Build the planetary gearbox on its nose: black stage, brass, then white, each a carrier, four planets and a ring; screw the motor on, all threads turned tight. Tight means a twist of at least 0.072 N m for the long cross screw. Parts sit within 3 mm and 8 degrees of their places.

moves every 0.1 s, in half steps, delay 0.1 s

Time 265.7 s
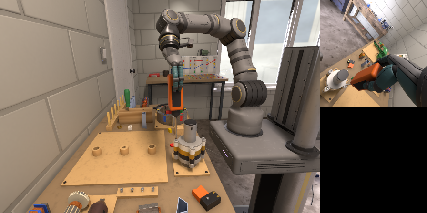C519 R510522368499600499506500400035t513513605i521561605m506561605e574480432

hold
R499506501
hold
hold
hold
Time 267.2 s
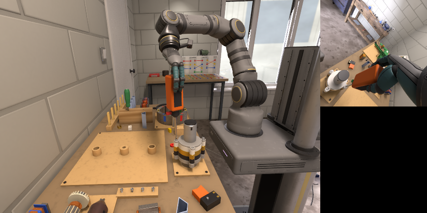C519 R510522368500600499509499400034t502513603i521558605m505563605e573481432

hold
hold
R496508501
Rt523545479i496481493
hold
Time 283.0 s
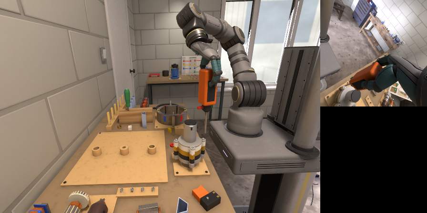C519 R534518368500600500533500406035t517513604i521561605m508560605e579486444

R482460528500516500500
R473468544501526499500
R461480566501536499500
R449490583500542500500
R441496595500548500500t503544482i496478493
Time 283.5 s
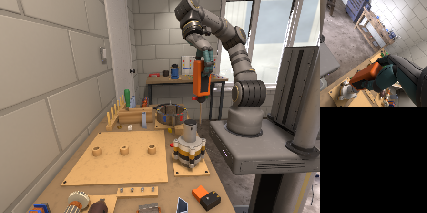C519 R530512375500600500519500402035t517513604i521561605m508560605e581486444

R437500602500550500500
R435500606500554500500
R434500608500554500500e527506505
R434500608501554501500
R434500608501554501500t504544481
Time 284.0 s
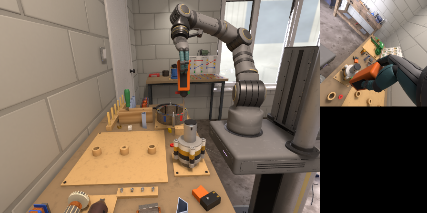C519 R517512394500600499485499401035t517513605i520561605m508560605e588488446

R434500608503554500500
R435500609501554499500
R434500608500554500500
R434500608500554500500
R434500608501554501500
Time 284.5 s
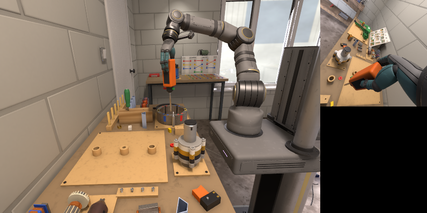C519 R505513415500600499452500412035t520513604i520561605m508560605e590487445

R434500608501554501500
R435500606501554501500
R434500608501554501500
R434500605500554500500
R432500606500554500500
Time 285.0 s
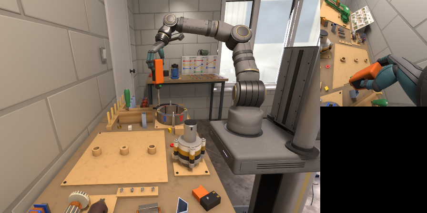C519 R492513436500600499424500435035t520513604i520561605m508560605e585485443

R432500606503554500500
R434500605503554500500
R434500602503554500500
R437500599501552501500
R441508590501548501500
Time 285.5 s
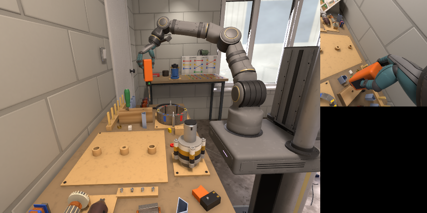C519 R480514456500600500406500466035t520513604i520561605m508560605e576487444

R449518577501542501500t500544482
R463538554500532500500
R475554534500520500500
R487558515
R494552505
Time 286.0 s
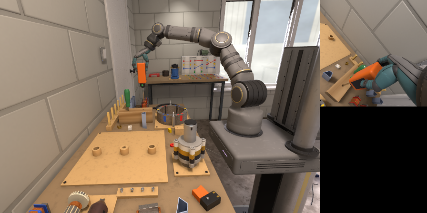C519 R471520469500600500401500489035t520513604i520561605m508560605e568491446

R497534500501502501500
R499518499
hold
hold
hold
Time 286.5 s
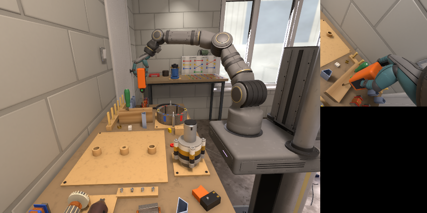C519 R471526469500600500400500490035t520513604i520561605m508560605e569491447

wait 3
R501496499
hold
Rt499544482
hold
hold
R498504491503500500500
R496508487507500499500
R494514484
